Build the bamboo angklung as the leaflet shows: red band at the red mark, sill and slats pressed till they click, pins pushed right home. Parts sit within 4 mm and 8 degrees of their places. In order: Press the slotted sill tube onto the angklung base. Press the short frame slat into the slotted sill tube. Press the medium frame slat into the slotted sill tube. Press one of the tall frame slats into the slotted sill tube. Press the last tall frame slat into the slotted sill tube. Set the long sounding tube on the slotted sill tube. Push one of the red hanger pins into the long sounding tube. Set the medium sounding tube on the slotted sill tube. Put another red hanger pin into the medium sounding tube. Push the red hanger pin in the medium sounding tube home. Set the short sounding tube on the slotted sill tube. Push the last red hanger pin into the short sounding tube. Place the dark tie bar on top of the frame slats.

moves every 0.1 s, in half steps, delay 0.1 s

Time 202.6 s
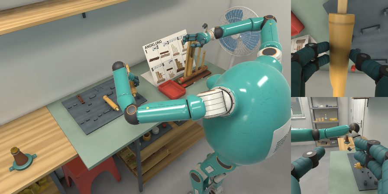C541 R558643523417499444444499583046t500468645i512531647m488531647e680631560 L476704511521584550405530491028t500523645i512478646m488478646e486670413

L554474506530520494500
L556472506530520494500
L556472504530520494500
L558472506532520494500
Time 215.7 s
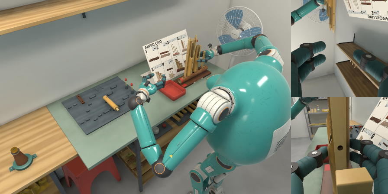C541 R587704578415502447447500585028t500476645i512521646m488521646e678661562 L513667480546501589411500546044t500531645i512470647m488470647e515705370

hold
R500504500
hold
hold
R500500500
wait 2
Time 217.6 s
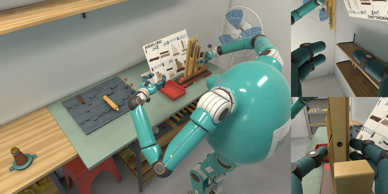C541 R587704578415502447447500585034t500473645i512524647m488524646e678662562 L513667480546501589411500546044t500531645i512470647m488470647e515705370

Rt500497500
hold
Rm500502500
hold
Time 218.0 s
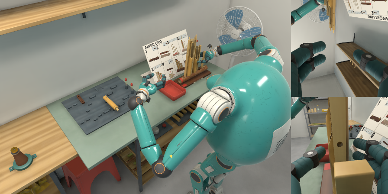C541 R587704578415502447447500585043t500469645i512530647m488529646e678662562 L513667480546501589411500546044t500531645i512470647m488470647e515705370

hold
hold
hold
hold
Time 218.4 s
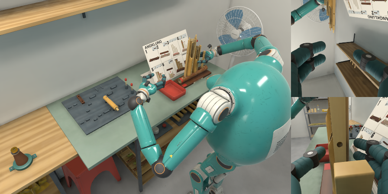C541 R587704578415502447447500585044t500469645i512530647m488530646e678662562 L513667480546501589411500546044t500531645i512470647m488470647e515705370

hold
R514502510
R530502518
R540502524
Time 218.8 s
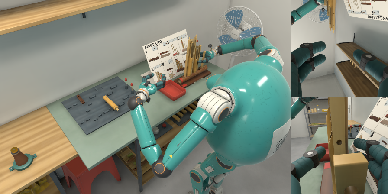C541 R590705580415502447447500585044t500469645i512530647m488530646e678662562 L513667480546501589411500546044t500531645i512470647m488470647e515705370

R542500524
R542498524
R540494526
R540494526
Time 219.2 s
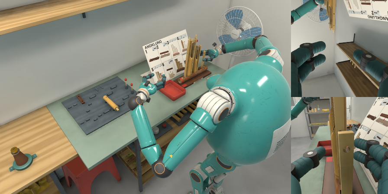C541 R598704584415502447447500585044t500469645i512530647m488530646e679663561 L513667480546501589411500546044t500531645i512470647m488470647e515705370

R540494524
R540494524
R540492524
R542492520502498500500
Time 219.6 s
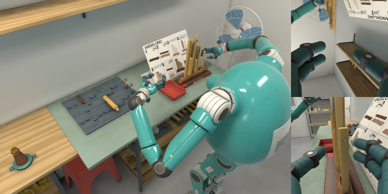C541 R607703590415502447447501585044t500469645i512530647m488530646e680663561 L513667480546501589411500546044t500531645i512470647m488470647e515705370

R544490514506498498500
R546484508514496492500
R546476504520494486500
R536468504524490482500
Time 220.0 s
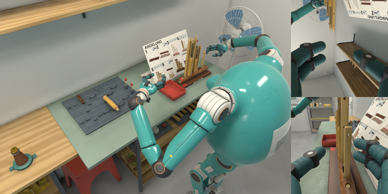C541 R617700593417509446445496584044t500469645i512530647m488530646e682661561 L513667480546501589411500546044t500531645i512470647m488470647e515705370

R524464510526490480500
R506464516528490478500
R490464520528490478500
R476462522528490478500
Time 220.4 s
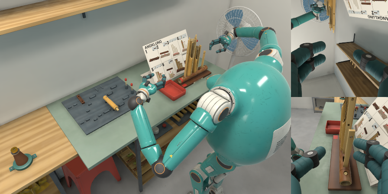C541 R621692595424533444438489578044t500469645i512530647m488530646e685650560 L513667480546501589411500546044t500531645i512470647m488470647e515705370

R466464524528490478500
R456468524528490478500
R450472524528490478500
R448474524530490478500
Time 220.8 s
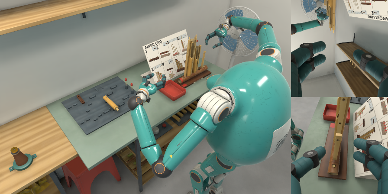C541 R612685602437559449429484568044t500469645i512530647m488530646e676640563 L513667480546501589411500546044t500531645i512470647m488470647e515705370

R448478522530490480500
R450484520528490482500
R454492518528490482500
R462496514524492484500
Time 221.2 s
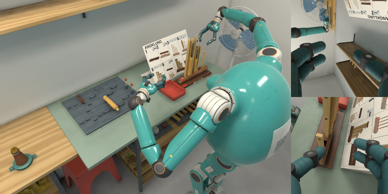C541 R603682606449575457422481560044t500469645i512530647m488530646e667636564 L513667480546501589411500546044t500531645i512470647m488470647e515705370

R470500510520494486500
R478502508516494490500
R484502506512496494500
hold
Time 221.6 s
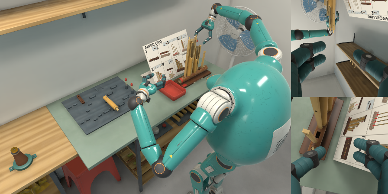C541 R597682609459585467417481552044t500469645i512530647m488530646e659632564 L513667480546501589411500546044t500531645i512470647m488470647e515705370

R498500500
R500500500
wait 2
B500503504
B499507511
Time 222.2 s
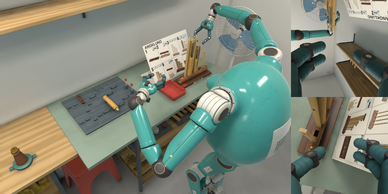C541 R596682609459585467417481552044t500469645i512530647m488530646e659632564 L513667480546501589411500546044t500531645i512470647m488470647e515705370

B498513518
B497518525
B496523532
B496526538
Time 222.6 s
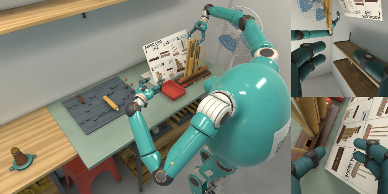C541 R582682602461585465414481547044t500469645i512530647m488530646e650632563 L507667469540501591409500540044t500531645i512470647m488470647e516705361

B495529542
B494532546
B494534549
B494535551
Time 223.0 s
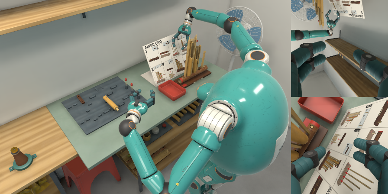C541 R552682586467585460408481535044t500469645i512530647m488530646e626632556 L496667444528501596404500528044t500531645i512470647m488470647e519705339

B494536551
B494536551
B494534549
B494532547
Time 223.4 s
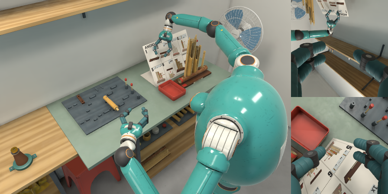C541 R520682562473585455404481520044t500469645i512530647m488530646e598632544 L487667412513501599401500513044t500531645i512470647m488470647e526705313

B494530543
B495527538
B497523533
B498518527
